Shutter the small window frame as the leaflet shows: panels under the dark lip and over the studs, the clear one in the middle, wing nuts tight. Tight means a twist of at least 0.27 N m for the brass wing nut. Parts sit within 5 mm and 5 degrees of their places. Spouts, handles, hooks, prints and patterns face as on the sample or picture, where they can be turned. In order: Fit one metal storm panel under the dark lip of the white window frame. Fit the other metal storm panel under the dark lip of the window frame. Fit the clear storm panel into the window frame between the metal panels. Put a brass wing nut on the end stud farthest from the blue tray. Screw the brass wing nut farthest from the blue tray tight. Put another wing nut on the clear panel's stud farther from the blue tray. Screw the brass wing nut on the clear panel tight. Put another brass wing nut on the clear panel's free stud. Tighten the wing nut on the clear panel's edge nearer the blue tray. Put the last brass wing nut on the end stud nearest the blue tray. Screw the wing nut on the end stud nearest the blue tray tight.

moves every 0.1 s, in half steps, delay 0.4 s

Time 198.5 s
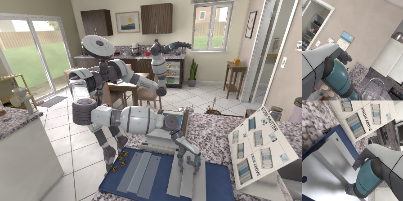C527 R540663382486587452596499470026t522525653i524590655m509554581e409592414 L563546559555524420418532454119t521514652i530370654m506370654e522654619

R489488613504464502500e475486491
R488496615504464502500e479490493
R488500615504464502500e486496495
R488498615504462502500e490494497
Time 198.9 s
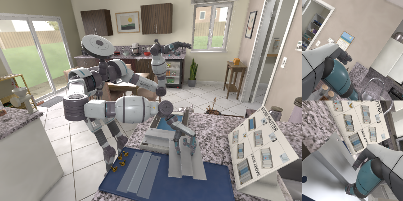C527 R538652400496587451600499491027t522525653i524590655m509556579e401587411 L563546560555524420418532454119t521514652i530370654m506370654e522654619

R488500615506462501500e493498498
R488500615506462501500e500500500
R487504614504464502500e507500502
R489500613504464502500e511496504
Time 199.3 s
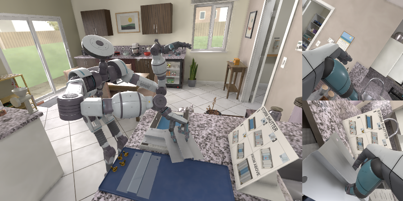C527 R536651424508588452599500516027t522525653i524590655m509556578e398585410 L563546559555524420418532454119t521514652i530370654m506370654e522654619

R490502614504464502500e515496506
R490500614504462502500t505535490e519496508
R488502615504462502500e522498508
R487502614504462502500e530500512
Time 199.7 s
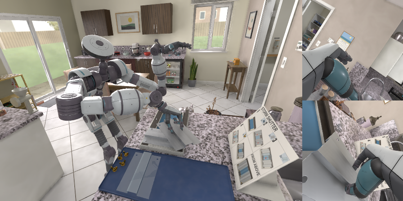C527 R534651447519589458591500541027t522525653i524590655m509556578e399585410 L563546559555524420418532454119t521514652i530370654m506370654e522654619

R490502614502462503500e534496514
R492498613501464502500e539494518
R490502611504464502500e540498519
R489506613504464502500e544502521
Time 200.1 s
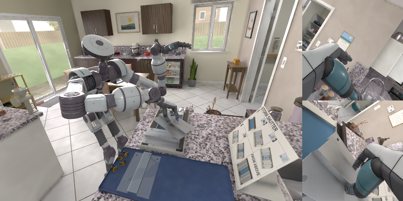C527 R532651470528590466578500563027t523525653i524590655m509556578e403584412 L563546559555524420418532453119t521514652i530370654m506370654e522654619

R491506609502464503500e550504525
R491512603502466503500e551510526
R492518595502468503500e548516526
R492528585501472502500e545520526
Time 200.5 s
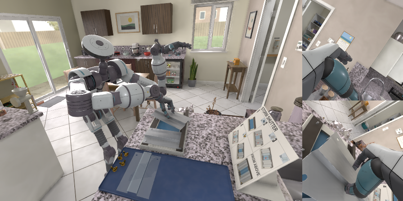C527 R530651493535590475559500581027t523525653i524590655m509556578e411583416 L563546559555524420418532453119t521514652i530370654m506370654e522654619

R493544566501478502500e536528520
R496552546503484500500e528532516
R498548524
R498540507
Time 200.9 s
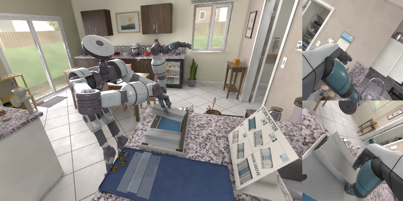C527 R528654514538591484539500592027t523525653i524590655m509556578e421586421 L563546559555524420418532453119t521514652i530370654m506370654e522654619

R499520498500500500500
hold
hold
hold
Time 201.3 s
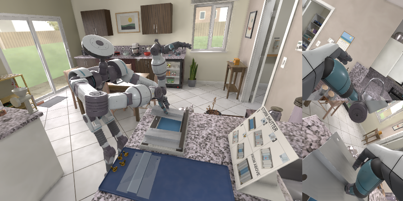C527 R528664523539591488530500595027t523525653i524590655m509556578e425592423 L563546559555524420418532453119t521514652i530370654m506370654e522654619

R503506498500500497500
R509512495499502493500
R512514493499502493500
R517508492498500494500
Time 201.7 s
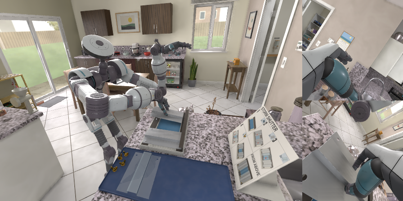C527 R528666523539591488530500595027t523525653i524590655m509556578e425592423 L563546559555524420418532453119t521514652i530370654m506370654e522654619

R519504492499500496500
R521502494
R521500494500500497500t505535490i503465489
R519500495
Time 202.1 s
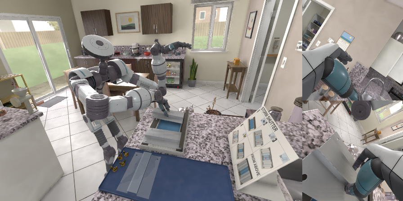C527 R530668522542590488530499595027t523525653i524590655m509556578e425595423 L563546559555524420418532453119t521514652i530370654m506370654e522654619

R510500497499500498500
R503500500
hold
hold
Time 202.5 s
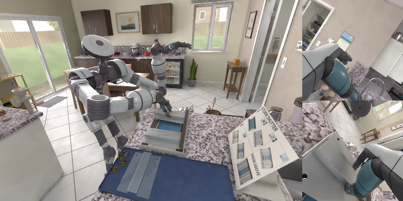C527 R534668520544589488530498595027t525525653i522590654m509556578e426596424 L563546559555524420418532453119t521514652i530370654m506370654e522654619

Rt501535490
R502500499497496500500
R503500500496494501500e506488505
R501500502496494501500
